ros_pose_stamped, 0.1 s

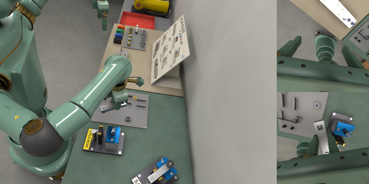R 505 -228 1049, 1 0 -100, 24 -97 0, 23. L 466 240 1146, 0 0 -100, 17 -98 0, 110. Base. Camera 447 -652 1653, 20 61 -76, 98 -16 13
right_pose: {position: {x: 0.5054, y: -0.2279, z: 1.0487}, orientation: {x: -0.993, y: -0.121, z: -0.006, w: 0.001}}
right_gripper: {position: 0.0234}
left_pose: {position: {x: 0.4659, y: 0.2397, z: 1.1463}, orientation: {x: 0.996, y: 0.087, z: -0.001, w: 0.002}}
left_gripper: {position: 0.1100}
base: {forward: 0.0000, left: 0.0000, turn_left: 0.000}

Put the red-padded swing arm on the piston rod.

right_pose: {position: {x: 0.4807, y: -0.2756, z: 1.0551}, orientation: {x: -1.000, y: 0.027, z: -0.001, w: 0.000}}
right_gripper: {position: 0.0000}
left_pose: {position: {x: 0.4658, y: 0.2398, z: 1.1464}, orientation: {x: 0.996, y: 0.087, z: -0.001, w: 0.001}}
base: {forward: 0.0000, left: -0.0001, turn_left: 0.000}
